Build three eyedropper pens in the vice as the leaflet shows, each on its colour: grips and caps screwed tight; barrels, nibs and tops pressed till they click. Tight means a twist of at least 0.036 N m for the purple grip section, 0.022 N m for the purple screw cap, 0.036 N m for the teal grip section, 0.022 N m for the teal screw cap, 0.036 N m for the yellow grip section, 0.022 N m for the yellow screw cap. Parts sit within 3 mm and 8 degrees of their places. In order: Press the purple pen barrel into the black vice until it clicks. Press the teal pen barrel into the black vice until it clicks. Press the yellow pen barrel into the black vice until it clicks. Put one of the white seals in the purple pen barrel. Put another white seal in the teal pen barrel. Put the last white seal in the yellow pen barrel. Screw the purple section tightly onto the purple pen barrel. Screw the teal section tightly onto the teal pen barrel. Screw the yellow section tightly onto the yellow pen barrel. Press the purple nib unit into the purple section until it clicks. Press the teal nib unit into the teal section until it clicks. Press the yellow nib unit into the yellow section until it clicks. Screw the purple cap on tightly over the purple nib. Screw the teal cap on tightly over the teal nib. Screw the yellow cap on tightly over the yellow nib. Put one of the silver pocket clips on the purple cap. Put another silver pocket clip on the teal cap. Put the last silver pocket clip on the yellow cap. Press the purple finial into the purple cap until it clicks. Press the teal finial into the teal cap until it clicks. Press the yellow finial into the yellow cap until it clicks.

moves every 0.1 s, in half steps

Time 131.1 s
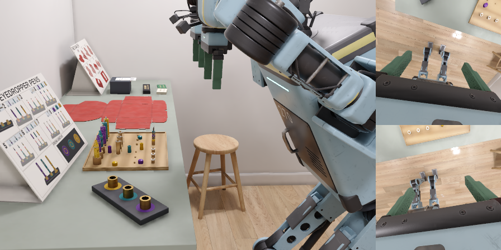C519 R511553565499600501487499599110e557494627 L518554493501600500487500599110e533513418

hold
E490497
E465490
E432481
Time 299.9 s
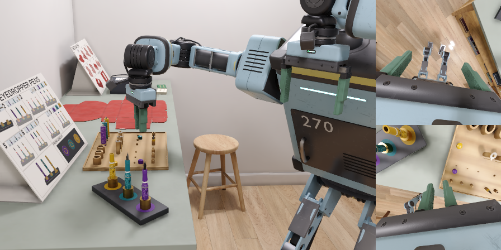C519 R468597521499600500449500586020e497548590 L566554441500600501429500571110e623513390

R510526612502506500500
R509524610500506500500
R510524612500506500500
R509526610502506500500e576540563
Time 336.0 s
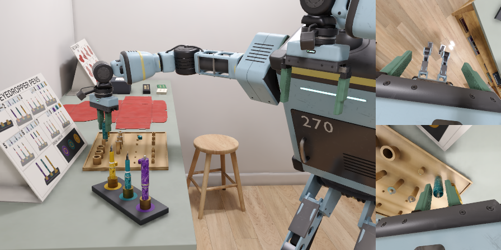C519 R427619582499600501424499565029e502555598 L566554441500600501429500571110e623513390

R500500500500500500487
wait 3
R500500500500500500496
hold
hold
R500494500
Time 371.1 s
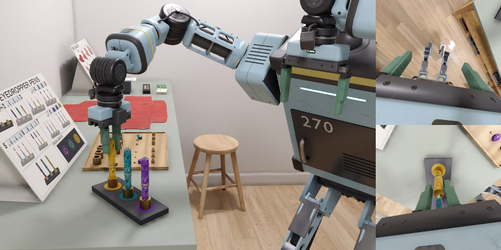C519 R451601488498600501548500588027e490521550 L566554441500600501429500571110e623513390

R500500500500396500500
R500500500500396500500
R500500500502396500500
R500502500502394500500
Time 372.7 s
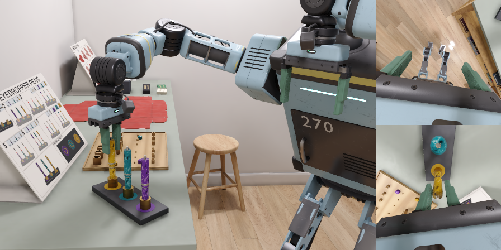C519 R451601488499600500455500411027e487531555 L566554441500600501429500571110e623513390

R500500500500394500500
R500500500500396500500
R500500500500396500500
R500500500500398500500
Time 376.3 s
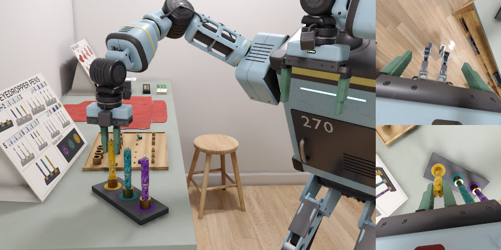C519 R451602488499600501598501481019e492515545 L566554441500600501429500571110e623513390

R500502500500532500500
hold
hold
R500502500500478500508
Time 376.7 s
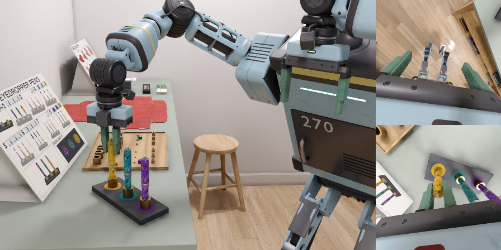C519 R451602488499600501597502474019e493515545 L566554441500600501429500571110e623513390

R500502500500454500500
R500502500500430498500
R500502500500412500500
R500502500500402500500
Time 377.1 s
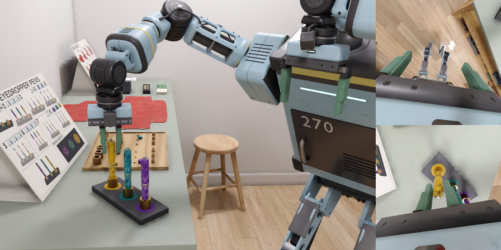C519 R451602488499600501596501530027e491517547 L566554441500600501429500571110e623513390

R500502500500400500500
R500500500500400500500
R500500500500402500500
R500500500500402500500
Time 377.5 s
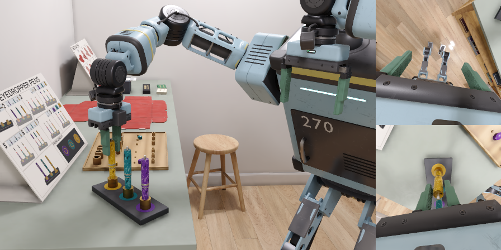C519 R451602488498600501549500587027e490522550 L566554441500600501429500571110e623513390

R500500500500400500500
R500500500500402500500
R500500500502402500500
R500500500502402500500
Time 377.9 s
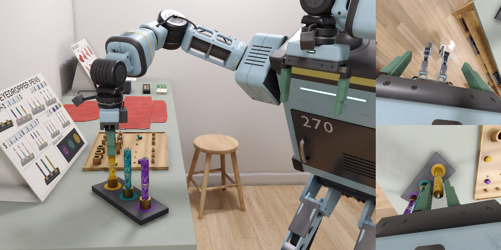C519 R451602488498600501476499597027e488525552 L566554441500600501429500571110e623513390

R500500498500402500500
R500500500500402500500
R500500500500402500500
R500500500500400500500
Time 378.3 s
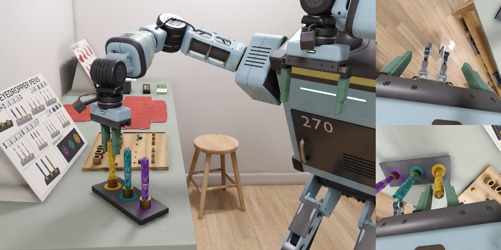C519 R451602488498600500417499555027e488527554 L566554441500600501429500571110e623513390

R500500500500400500500
R500500500500402500500
R500500500500406500500
R500500500502422500500
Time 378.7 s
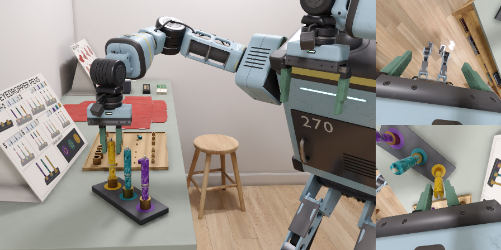C519 R451602488499600500401499487027e487530555 L566554441500600501429500571110e623513390

R500500500500446500490
R500500500500490500500
R500500500500534500500
R500502500500570500500
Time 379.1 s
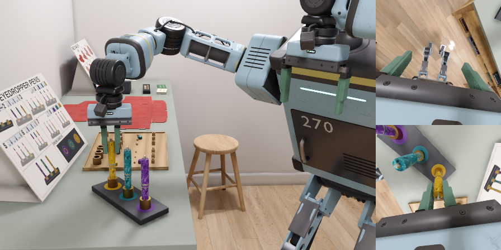C519 R451602488499600500400499490019e487530554 L566554441500600501429500571110e623513390

R500502500500590500497
R500502500500598500500
R500502500500600500500e501494496
R500502500500600500500
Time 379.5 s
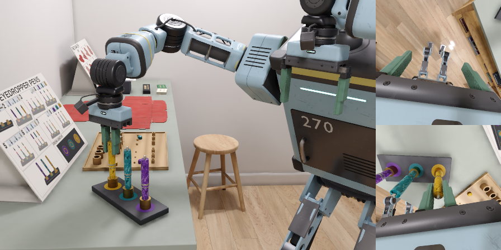C519 R451602488498600500420499560019e488528554 L566554441500600501429500571110e623513390

R500502500500600500500
R500502500500600498500
R502502500500600498500
R502502500500600500500
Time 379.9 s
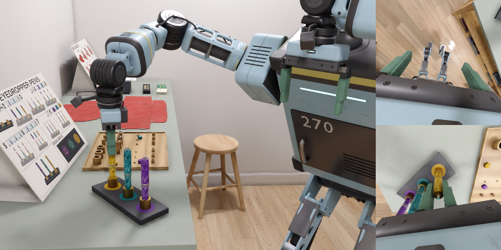C519 R451602488498600501483499599019e488525552 L566554441500600501429500571110e623513390

R500502500500598500500
R500500500500586500500
R500502500500572500500
R500502500498552500500
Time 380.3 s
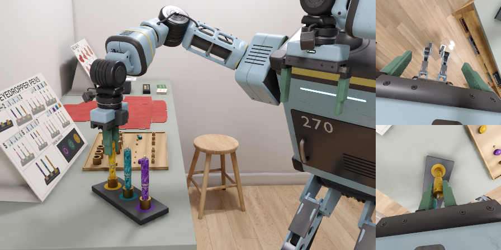C519 R451602488498600501542500591019e489522550 L566554441500600501429500571110e623513390

R500502500498536500500
R500502500500526498500
R500502500500518498500
R500502500500510500500
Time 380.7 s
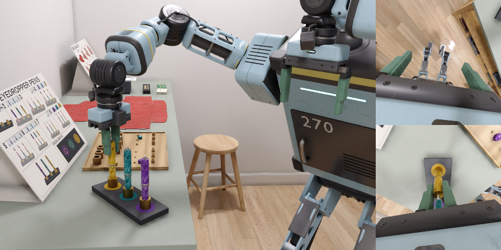C519 R451602488499600501557500582019e490521550 L566554441500600501429500571110e623513390

R500502500500506500500
hold
hold
R500502500500500500510
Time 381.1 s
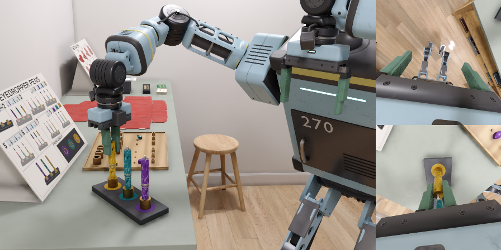C519 R451602488499600501558500581019e490521550 L566554441500600501429500571110e623513390

hold
hold
hold
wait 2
R500478500
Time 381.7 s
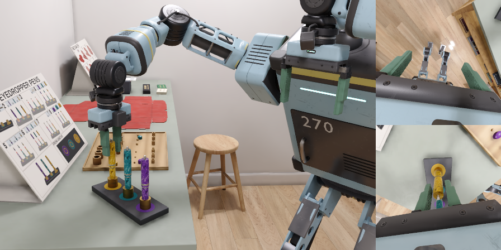C519 R451602488499600501558500581029e490521550 L566554441500600501429500571110e623513390

R500456500
R500438500
R499432508500498500497
R496450533500494500500
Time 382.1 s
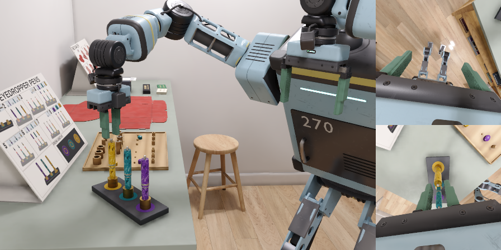C519 R451589489499600500557500582026e492517552 L566554440500600501429500571110e623513390

R494480563500488500500e503510560
R491510588500478500500
R488526600500470500500
R491536604502466500500
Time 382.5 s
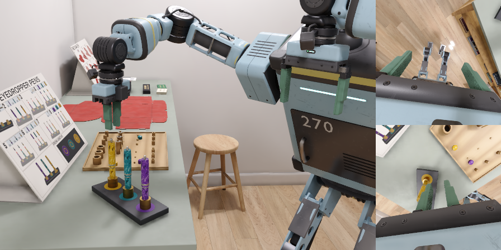C519 R449591509499600500542500591026e493522569 L566554441500600501429500571110e623513390

R491540604502464500500
R489542604502464500500
R488542602502464500500
R488542600500464500500
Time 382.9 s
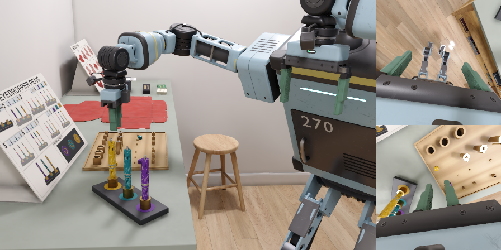C519 R446600532499600501515499599026e497536587 L566554441500600501429500571110e623513390

R488546598500466500500
R491554590502470500500
R491560578502476500500
R494554549502486500500
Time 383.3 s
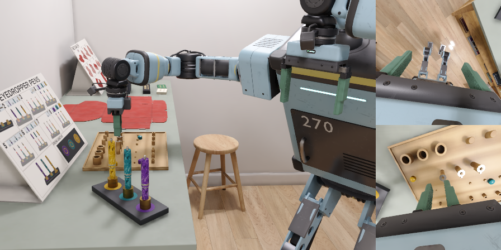C519 R445613551500600500495500600026e504561599 L566554441500600501429500571110e623513390

R497542523
R497522508
hold
R500500500
R500500500500500500500
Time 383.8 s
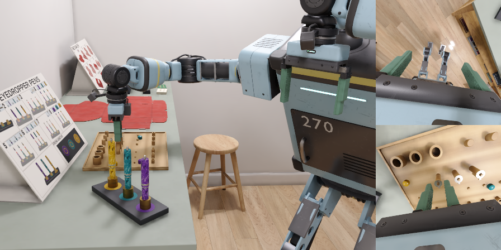C519 R444617552499600501494499600026e505565600 L566554441500600501429500571110e623513390

hold
hold
R498504500
R496508500e500490502
R498510500500500502500
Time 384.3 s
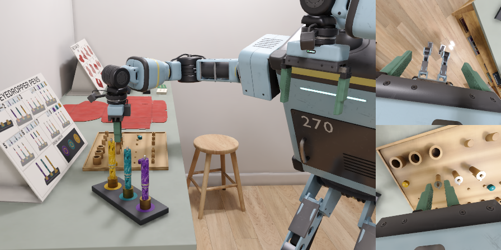C519 R444618552499600501494499600026e505564600 L566554441500600501429500571110e623513390

R500508500
R500506500
hold
hold
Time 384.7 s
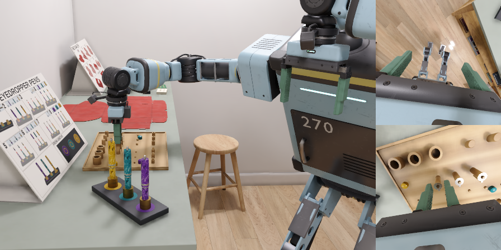C519 R444619553499600502494498600026e505564600 L566554441500600501429500571110e623513390

R500500500500500500488
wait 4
R500500500500500500496
hold
hold
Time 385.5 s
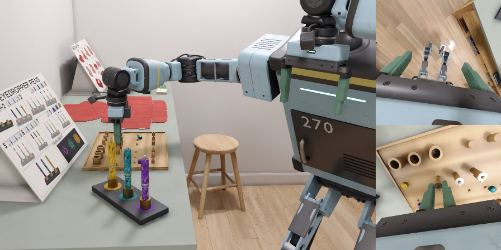C519 R444619553499600502494498600017e505564600 L566554441500600501429500571110e623513390

R500494498
R500486498
R500472500
R500456500
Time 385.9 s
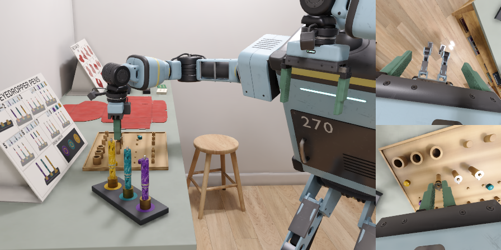C519 R444614552498600501494498600017e505564600 L566554441500600501429500571110e623513390

R502436498
R504422487500498500500
R517428458500492498500
R529440428502488498500
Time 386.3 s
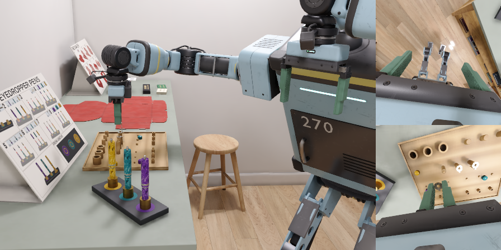C519 R446599546499600501490499600017e503557598 L566554441500600501429500571110e623513390

R537452411502482500500
R540462400500476500500
R540470396498474498500
R540472396498476498500
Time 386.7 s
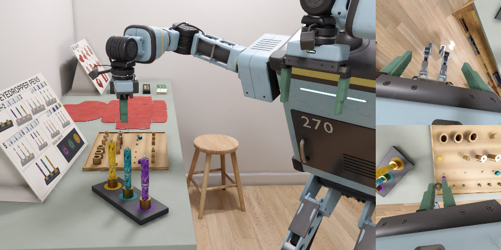C519 R455591524499600502473498596017e499535589 L566554441500600501429500571110e623513390

R540472396498476500500
R540472396500474500500
R540472396500474498500
R537472395498474498500
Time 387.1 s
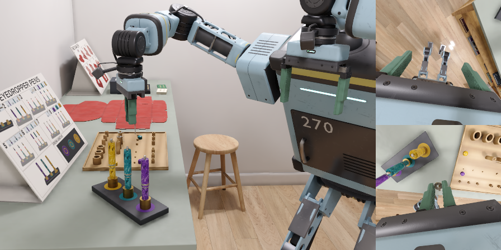C519 R463585501499600502455498589017e495520572 L566554441500600501429500571110e623513390

R537472395498474500500
R539472394498474500500
R539472394498476500500
R538476397500476500500e497486412
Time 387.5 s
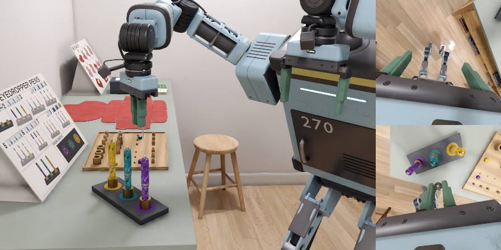C519 R472579477498600501439498579017e495512553 L566554441500600501429500571110e623513390

R536490401500480500500e490510419
R532508413498486500500e485526429
R519536445e484532456
R507556477e481538480
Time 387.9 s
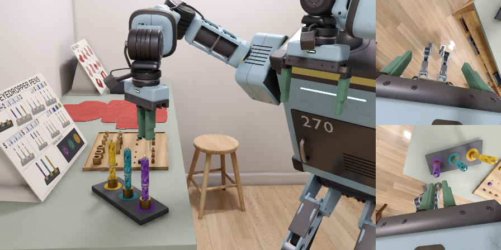C519 R478583461498600501432498573017e492516537 L566554440500600501429500571110e623513390

R501560494e481542494
R500548500500500500500e486532500
R500526502
hold
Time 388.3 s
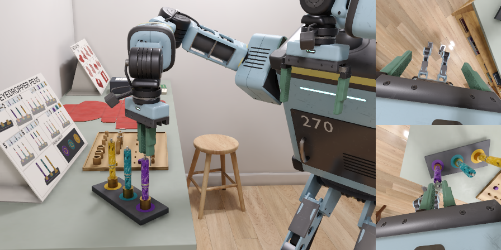C519 R478591461498600501432498573017e489522536 L566554441500600501429500571110e623513390

hold
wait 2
R498500496
R495502495498500498500
R495502495
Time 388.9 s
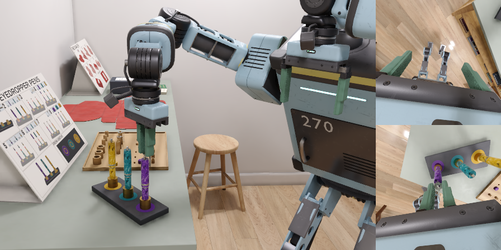C519 R478591461499600500432499573017e489522536 L566554441500600501429500571110e623513390

R496502497498502500500
R498506498
R500510500
hold
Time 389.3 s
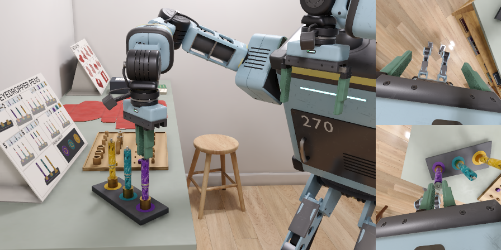C519 R477593460499600500432500574017e489523536 L566554441500600501429500571110e623513390

hold
hold
R500506500502502500500
R500510500
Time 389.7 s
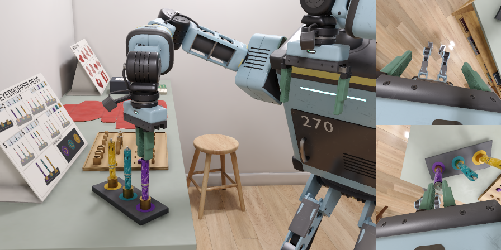C519 R477594460499600500433499574017e489523535 L566554441500600501429500571110e623513390

R500508500500502500500
R498502500500502500510
R498500500500500500500
R500500500
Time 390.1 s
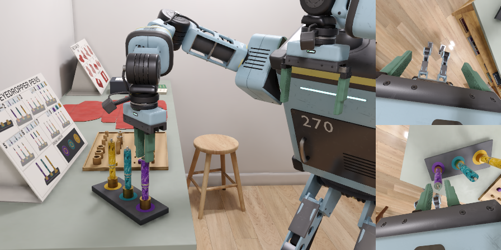C519 R477594460499600500433499575027e489524535 L566554441500600501429500571110e623513390

hold
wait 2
R500480500
R499460506
R492458531500502500500
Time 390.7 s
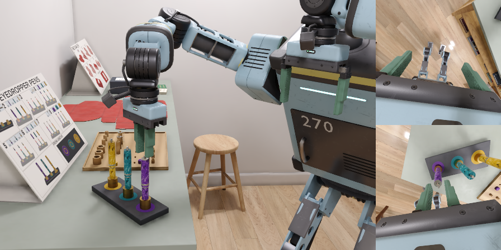C519 R477590461499600500433499575027e490522536 L566554441500600501429500571110e623513390

R481472561500506500500
R471492588500512500500
R466510603500516500500
R465522609500520500500
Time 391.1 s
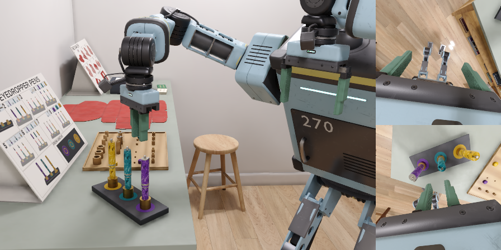C519 R471587478498600500440499580027e489522553 L566554441500600501429500571110e623513390

R465524607500522500500e504542596
R465526607502522500500
R465526607502520500500
R465526607500520500500
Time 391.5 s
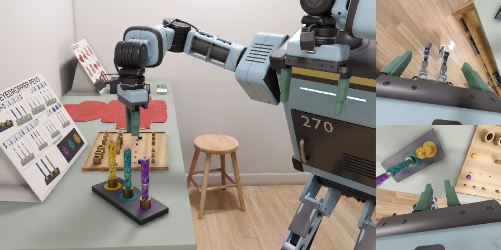C519 R463593502498600500454499589027e492532574 L566554441500600501429500571110e623513390

R465526607500522500500
R465526605502522500500
R463526607502522500500
R463526607500522500500
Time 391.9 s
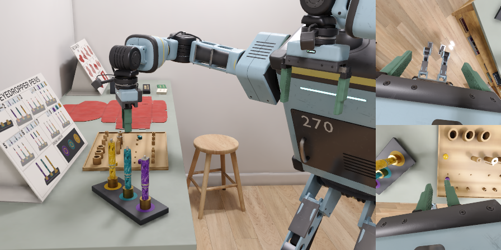C519 R455598526499600501469499595027e498545591 L566554441500600501429500571110e623513390

R463526607500520500500
R463528605502520500500
R463530605502520500500
R464540599502518502500
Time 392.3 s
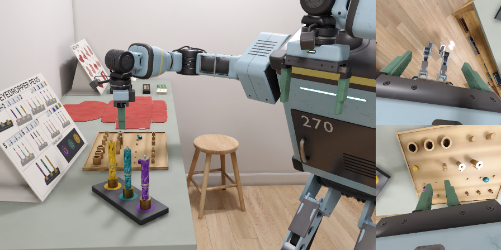C519 R448605550500600501485499599027e505559601 L566554441500600501429500571110e623513390

R469548589502514502500e525534521
R479548557e516518512
R491540525e507508505
R497522504e502502502
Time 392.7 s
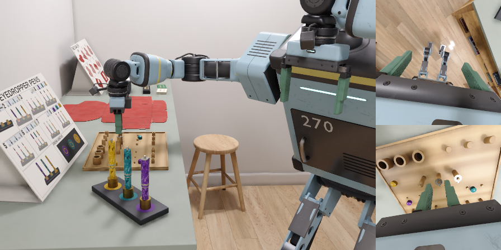C519 R443615563499600501491499600027e509564604 L566554441500600501429500571110e623513390

hold
R498500500
R498500500500502500500
R500500500
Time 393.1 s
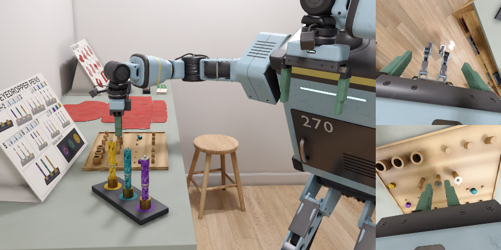C519 R443616564499600502492498600027e509564604 L566554441500600501429500571110e623513390

hold
hold
R500506500
R502514500
R502514500
